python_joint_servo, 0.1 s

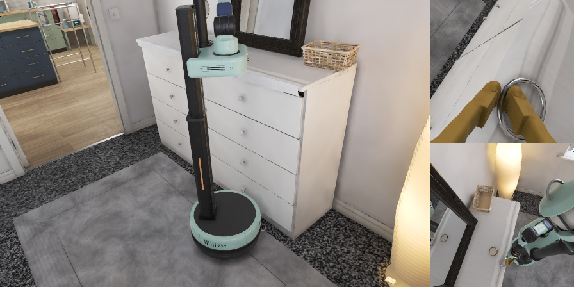R joints -92 45 138 157 43 -42, -15 326 1016, -30 58 -76, 45 79 42, 6. Torso joints 889. Camera 175 -1303 1495, -13 84 -52, 99 10 -7
arm.servo_j([-1.613, 0.780, 2.409, 2.732, 0.754, -0.738])
arm.gripper.move(0.006)
torso.move(0.889)

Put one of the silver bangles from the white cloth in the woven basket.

arm.servo_j([-1.542, 0.634, 2.419, 2.631, 0.639, -0.612])
arm.gripper.move(0.000)
